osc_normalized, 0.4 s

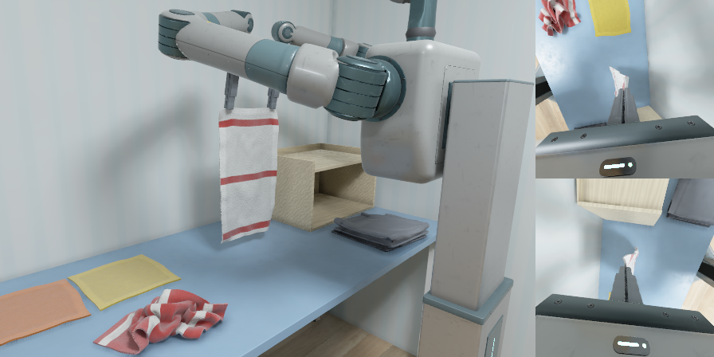R 654 -117 528, 21 0 -98, -98 -1 -21, 3. L 652 87 529, 21 1 -98, 98 0 21, 2. Base. Camera -346 895 563, 69 -69 -22, -70 -71 1

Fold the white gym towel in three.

[0.000, 0.000, 0.000, 0.000, 0.000, 0.000, 0.97, 0.000, 0.000, 0.000, 0.000, 0.000, 0.000, 0.98, 0.000, 0.000, 0.000]
